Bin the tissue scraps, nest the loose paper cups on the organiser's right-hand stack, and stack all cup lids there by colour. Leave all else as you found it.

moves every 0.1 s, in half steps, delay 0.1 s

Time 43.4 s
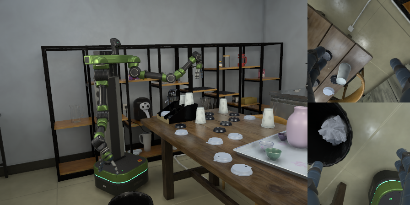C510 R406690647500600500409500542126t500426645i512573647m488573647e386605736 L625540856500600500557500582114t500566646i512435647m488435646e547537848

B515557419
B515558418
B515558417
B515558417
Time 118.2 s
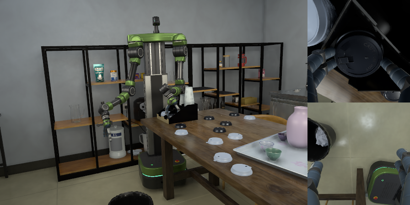C510 R401643700500600500455500589126t500426645i512573647m488573647e440558783 L538610741500600500586500449077t500547645i512452647m488454647e564564826

Lt500493500i500507500m500506500
Lt500497500i500502500m500502500
L502498502t500501500i500499500m500499500
L502494502t500502500i500498500m500498500
L502470502t500503500i500497500m500497500
L500440502t500504500i500496500m500496500
L502408500t500504500i500497500m500495500
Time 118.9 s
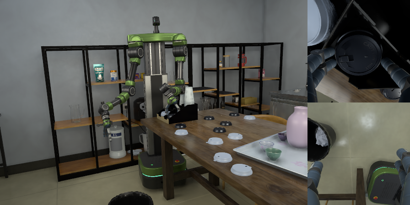C510 R401643700500600500455500589126t500426645i512573647m488573647e440558783 L538605741500600499586500449083t500550645i512449647m488451647e564564825

L508386501i500499500
L521374496496502500500m500498500
L533368491492504499500
L546372485488506499500
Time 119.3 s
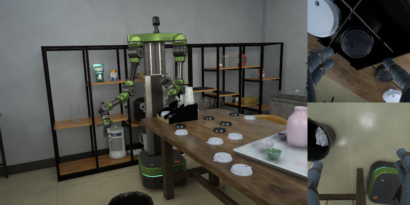C510 R401643700500600500455500589126t500426645i512573647m488573647e440558783 L540588740500600498586499448088t500553646i512448647m488448647e562564822

L557374478484506496500
L563378475483506494500
L565378477483506492500
L569380479481504488500
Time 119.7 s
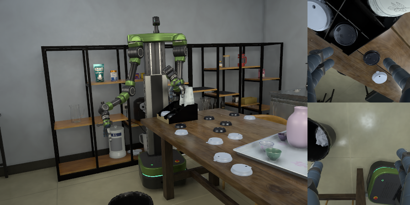C510 R401643700500600500455500589126t500426645i512573647m488573647e440558783 L549567736501599489584493446088t500553646i512448647m488448647e561563817

L572382482483502486500
L584392489486498484500
L597404498489496487500
L611428514493492489500
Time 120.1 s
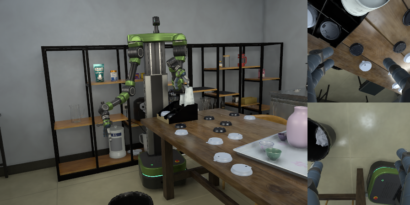C510 R401643700500600500455500589126t500426645i512573647m488573647e440558783 L562547733509598480582482446088t500553645i512448647m488448647e560561809

L624452527499490492500
L631476538503486494500
L632492546506486499500
L631502550508484501500
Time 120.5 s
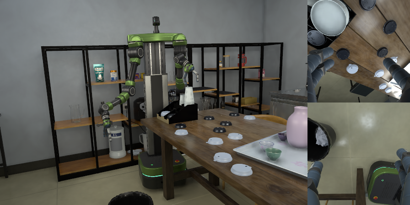C510 R401643700500600500455500589126t500426645i512573647m488573647e440558783 L585539738514597480585478452088t500553645i512448647m488448647e566560806

L629510554510484503500
L622528559511482507500
L612546564515482512500
L597568571518482518500
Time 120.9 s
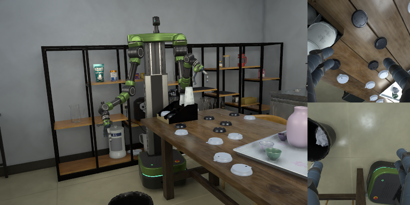C510 R401643700500600500455500589126t500426645i512573647m488573647e440558783 L604542746512598487589484458088t500553645i512448647m488448647e572561808

L585582573520482520500
L586588563516484518500
L593586552511486511500
L602582539506490505500
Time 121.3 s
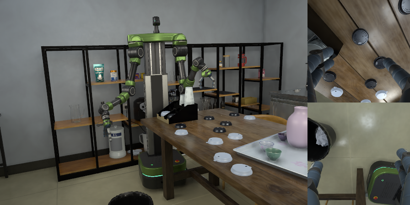C510 R401642700500600500455500589126t500426645i512573647m488573647e440558783 L619556757501600498594498466088t500553645i512448647m488448647e576563817

L609578532502490502500
L614578528500492500500
L616576526500492498500
L616576526500492498500
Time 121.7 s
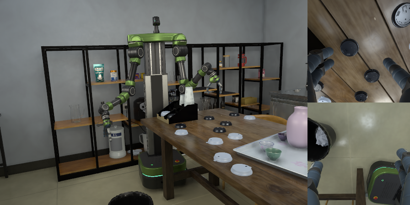C510 R401643700500600500455500589126t500426645i512573647m488573647e440558783 L637570762499600500596501472088t500553645i512448647m488448647e577564822

L616576526498492498500
L616576526498490498500
L616576526498492496500
L616576524500492496500
